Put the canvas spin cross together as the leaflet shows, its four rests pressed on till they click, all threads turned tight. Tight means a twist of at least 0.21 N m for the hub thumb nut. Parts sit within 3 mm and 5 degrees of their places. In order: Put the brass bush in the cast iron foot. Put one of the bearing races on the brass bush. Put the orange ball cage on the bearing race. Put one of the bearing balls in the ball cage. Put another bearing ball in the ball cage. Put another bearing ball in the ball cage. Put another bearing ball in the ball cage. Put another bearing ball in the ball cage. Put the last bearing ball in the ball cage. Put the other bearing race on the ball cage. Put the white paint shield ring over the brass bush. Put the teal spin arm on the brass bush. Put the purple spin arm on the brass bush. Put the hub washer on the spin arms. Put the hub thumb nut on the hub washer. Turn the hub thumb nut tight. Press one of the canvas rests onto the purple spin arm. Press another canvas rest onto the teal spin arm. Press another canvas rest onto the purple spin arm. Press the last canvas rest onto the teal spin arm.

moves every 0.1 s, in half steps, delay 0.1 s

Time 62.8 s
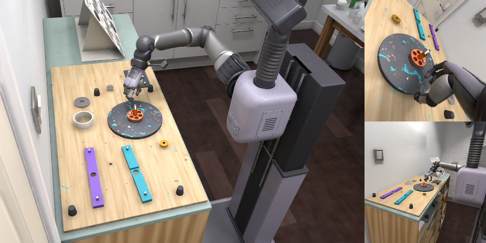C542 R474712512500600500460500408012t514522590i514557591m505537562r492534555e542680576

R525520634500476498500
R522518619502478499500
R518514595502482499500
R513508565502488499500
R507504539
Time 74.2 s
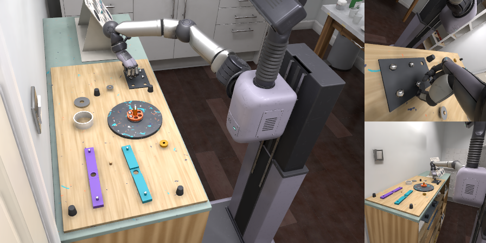C542 R466717551500600500574500433001t515528590i516546591m506537557r492535550e519667564

R507478473500492500500t500505500i500496500
R509474463500476500500t500505500i500497500
R512472451500464500500t500505500
R508478461500470500500t500500499i500499500
R506488477t500502498i501496498m500500499r500500499
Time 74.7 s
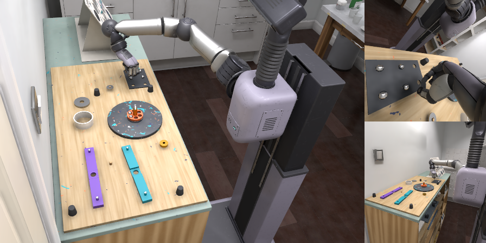C542 R467712545500600500581500441000t515534591i516543592m506537563r492534555e519665564

Rm500500497r500500498
Rr500500497
Rm500500497
R501502504500504500500t500502499i500499499m500500499
R499508514500508500500t500497500i499506500m500500501r500500501
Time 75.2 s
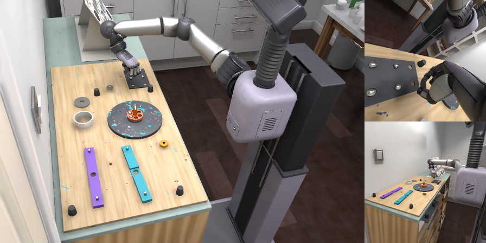C542 R467711542500600500585500447000t514533590i516542592m506537559r492534552e518665563

R495518528500516500500t500491501i498512500m500500503r500500503
R494526540500522500500t500489501i498513500m500500502
R494528540500524500500m499500502r500500502
R496522534502520500500t500496499
R497514522502514500500i500502500m500500501
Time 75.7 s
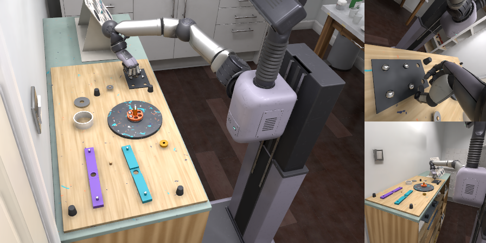C542 R466715549500600500577500437011t514523591i514556592m505537562r492534555e519666564

hold
R501502504500504500500
hold
hold
hold
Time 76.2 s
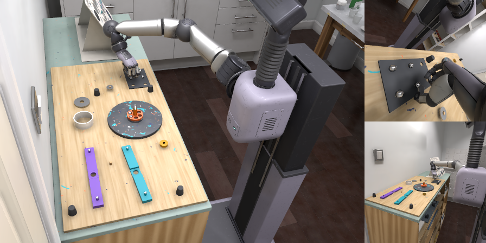C542 R466717551500600500574500433012t514522590i514557592m505537562r492534555e519667564

R500508498
R498518500
R498526500
R498528500t500504500i500496500
R500520498i500495500
Rt500504500i500495500
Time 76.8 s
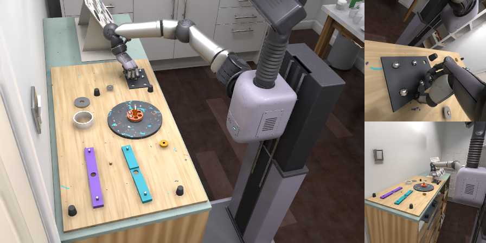C542 R465721551500600500574500433011t514523590i514556592m505537562r492534555e518668564

Ri500495500
Ri500495500
Rt500497500i500496500
Rt500498500i500499500
Rt500502499i500498499m500500499r500500499
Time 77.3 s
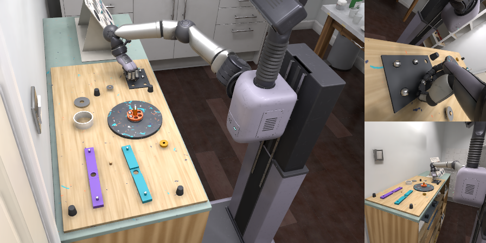C542 R466722551500600500574500433005t514526590i515550591m506537562r492534555e518668564

Ri501497499m500500497r500500497
Rt501504499
Ri501496499m500500497
R500500500t501503499m500500497r500500498
Rt500503499r500500498
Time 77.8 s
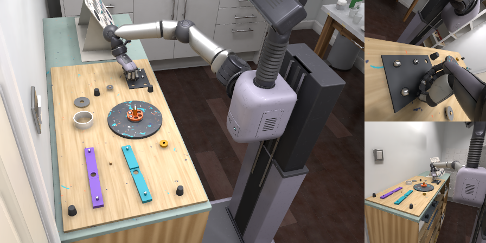C542 R466722551500600500574500433004t515526590i516549591m506537559r492534553e518668564

Rt500504499m500500497r500500498
R500496500i500496499r500500498
R500490500m500500498r500501498
R500482498
R500478498
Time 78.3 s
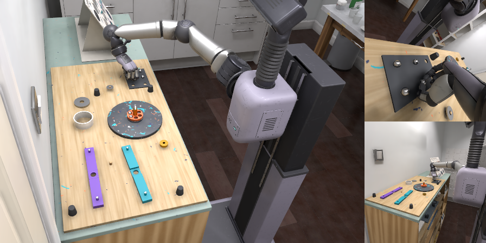C542 R465721551500600500574500433003t514527590i515549592m506537555r492534550e518668564

R503478497
R502484499
R502490499
hold
R500496498
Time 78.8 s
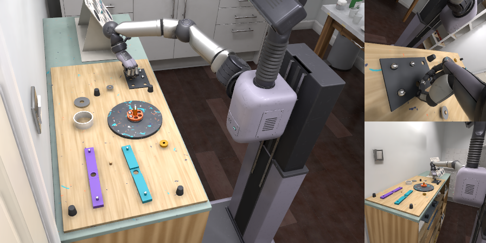C542 R465718551500600500574500433003t514527590i515549592m506537555r492535549e519667564

hold
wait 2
R504492483500492500500
R509482463500480500500
R516466428500458500500
R521452398500440500500
